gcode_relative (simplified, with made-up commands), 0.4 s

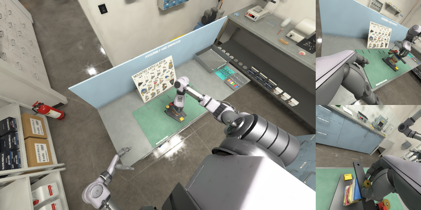R 291 -409 164, -2 3 -100, -58 82 4, 26, tips 15 27 124, 22 68 125, 5 67 126, -11 40 66, -27 38 59. L 298 93 244, -50 -67 -55, -86 47 21, 96, tips 15 12 123, 26 -105 124, 5 -106 125, -16 -106 122, -40 -102 103. Base. Head -48 66. Camera 200 -44 962, 27 -30 -91, -74 -67 0

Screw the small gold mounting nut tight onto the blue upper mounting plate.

T1 G91 G1 X0.0 Y0.0 Z0.0 A0.0 B0.0 C0.0 S1.8
T1 M100 (thumb) 1.4 14.1 -4.4
T1 M100 (index) -0.3 -7.2 -1.6
T1 M100 (middle) 0.0 -6.6 -2.7
T1 M100 (ring) 0.2 -0.5 -2.5
T1 M100 (little) 0.4 -0.4 -1.9
